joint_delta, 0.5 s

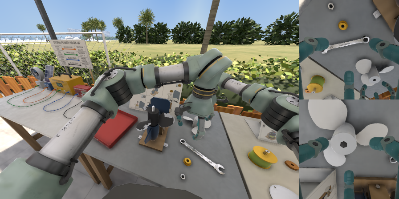R joints 99 29 -97 55 -119 113 31, 638 -276 126, 0 0 -100, -75 66 0, 70, tips 0 -43 145, 37 22 145, -38 22 145. L joints 106 -7 -79 81 -121 127 109, 413 -132 230, 0 0 -100, 45 89 0, 70, tips 0 43 145, 37 -21 145, -37 -22 146. Torso joints 255. Base. Camera 116 6 534, 85 9 -52, 10 -100 0

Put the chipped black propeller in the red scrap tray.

R499500500500500499500499t500500500i499500501m500500500 L579627461466545544323500t500500499i500500500m500500500 B500500500
